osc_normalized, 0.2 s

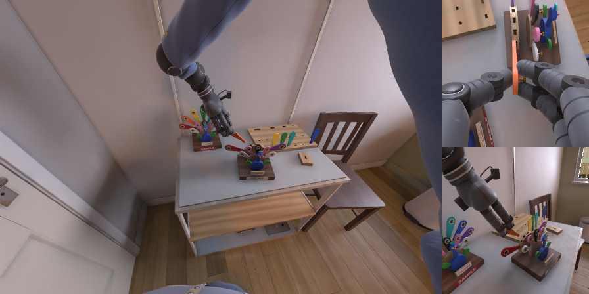R 680 57 964, 4 -50 -87, -100 -1 -4, 1, tips 0 -13 176, 15 10 178, -15 11 177. Base. Camera 139 13 1336, 74 11 -66, 15 -99 0

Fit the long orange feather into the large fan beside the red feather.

[-0.026, 0.011, -0.094, -0.016, 0.066, 0.099, 0.99, 0.000, 0.000, 0.000, 0.000, 0.000, 0.000, 0.000, 0.000, 0.000, 0.000, 0.000, 0.000]
